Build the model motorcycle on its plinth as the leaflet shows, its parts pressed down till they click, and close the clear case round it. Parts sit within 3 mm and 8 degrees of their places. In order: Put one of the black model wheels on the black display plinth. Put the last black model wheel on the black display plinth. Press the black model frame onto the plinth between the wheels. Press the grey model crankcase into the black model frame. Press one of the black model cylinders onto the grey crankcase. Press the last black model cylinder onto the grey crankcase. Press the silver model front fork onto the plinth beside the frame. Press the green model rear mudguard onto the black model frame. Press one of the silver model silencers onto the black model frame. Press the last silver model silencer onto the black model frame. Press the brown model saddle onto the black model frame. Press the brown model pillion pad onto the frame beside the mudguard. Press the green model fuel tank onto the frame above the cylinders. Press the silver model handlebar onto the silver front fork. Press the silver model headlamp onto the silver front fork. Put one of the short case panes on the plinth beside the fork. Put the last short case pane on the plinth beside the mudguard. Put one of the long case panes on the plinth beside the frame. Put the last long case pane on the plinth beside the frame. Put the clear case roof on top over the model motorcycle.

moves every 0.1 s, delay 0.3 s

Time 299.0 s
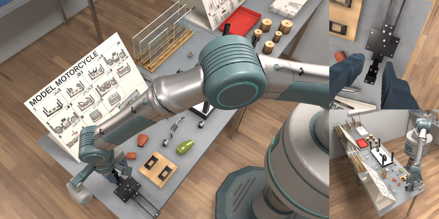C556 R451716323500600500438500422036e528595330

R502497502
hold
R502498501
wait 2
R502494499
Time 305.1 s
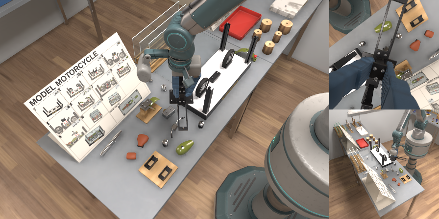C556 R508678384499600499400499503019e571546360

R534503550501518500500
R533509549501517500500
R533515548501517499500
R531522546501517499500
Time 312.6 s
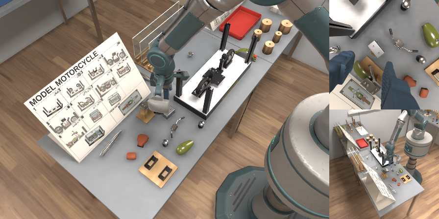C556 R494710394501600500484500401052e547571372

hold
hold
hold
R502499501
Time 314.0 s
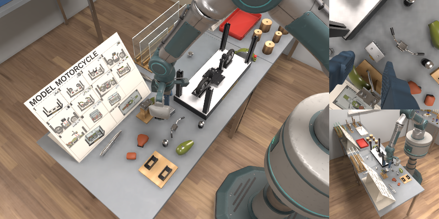C556 R494715395500600500483500401052e545574373

R500475504500525500500
R500480506500532499500
R500479507500538500500
R500482506500540500500
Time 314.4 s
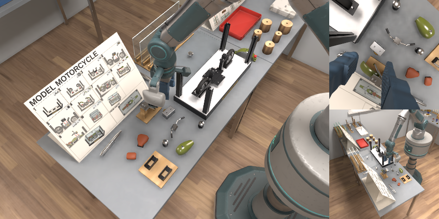C556 R495699395500600500462500407045e552564370

R501488506500540500500
R500502506500537500500
R500515505500535500500
R500525505501536500500
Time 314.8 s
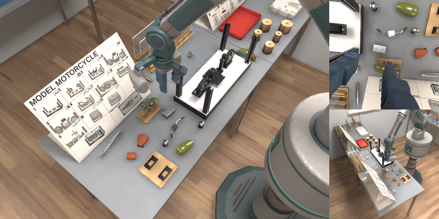C556 R494692398500600500419500442045e555561370

R501529506501538500500
R501530505500539500500
R501528506500540500500
R501524506501539500500
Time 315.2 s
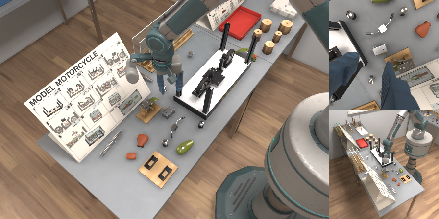C556 R494699401500600500400500493045e553564372

R501521505501536501500
R501525504501528501500
R501531503501519500500
R501531501500510500500
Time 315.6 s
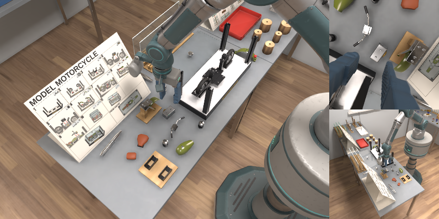C556 R493712403501600500413501549045e548573376

R501525500
R502514500
hold
hold
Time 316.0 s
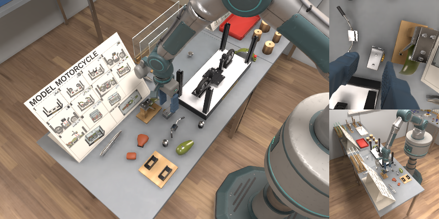C556 R493724404500600499428501569045e543582379

hold
R501512501500501500500
R501524502
R502525501501501500500
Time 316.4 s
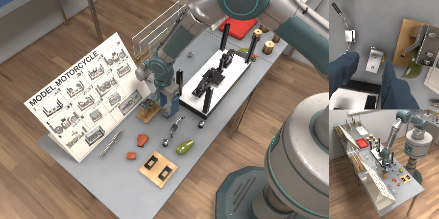C556 R494727404500600500428500569045e542584380

R503517499
R503508498
hold
hold
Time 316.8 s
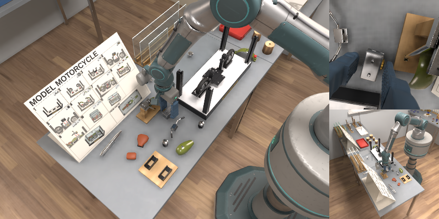C556 R494736405501600500429500570045e539590382

R501498500500500500479
hold
hold
R501499500
hold
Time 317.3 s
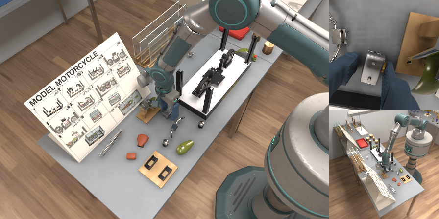C556 R494737405500600501429500570045e539592382

hold
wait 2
R501485500
R501469500
R501452500
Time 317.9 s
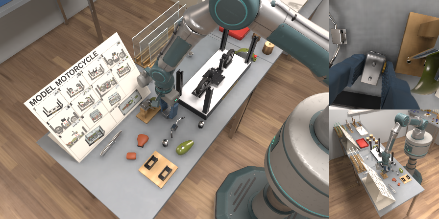C556 R494737405500600500429500570034e539592382

R501443500
R501437500
R501436501499499500500
R504436502499494500500
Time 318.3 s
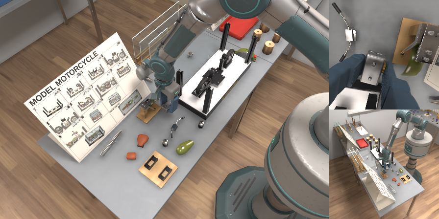C556 R494723404500600501429499570034e542583380

R509438505499487499500
R517449509500476499500
R523462514500466499500
R527475516499460499500
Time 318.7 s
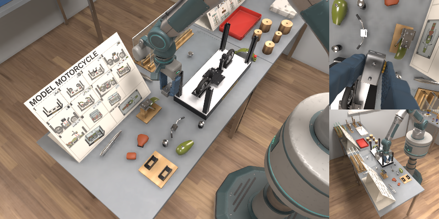C556 R495696405499600500424499566034e553565375

R528485516499458499500
R528492516500458500500
R528497516500458500500
R529500516500458499500
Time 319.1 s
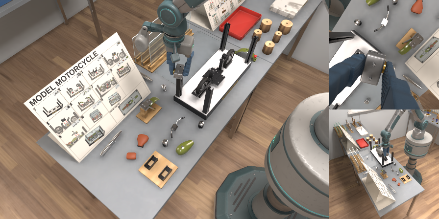C556 R505682411500600500402500520034e564555374

R528504516500458499500
R528507516500458500500
R528508516500458500500
R528509515500458500500
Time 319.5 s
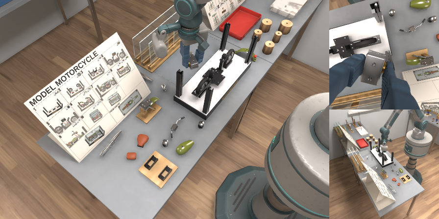C556 R517681418500600500409500458034e571551377

R528511515500458499500
R528511515500458499500
R528511515500457500500
R528511515501457500500
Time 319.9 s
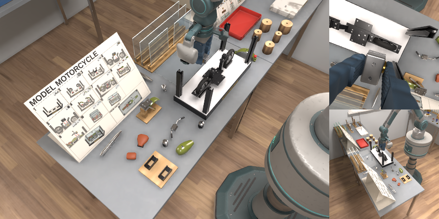C556 R528686425499600500452500412034e576551381

R528511515501458500500
R528511515501458500500
R527511516500458500500
R526513514500461499500
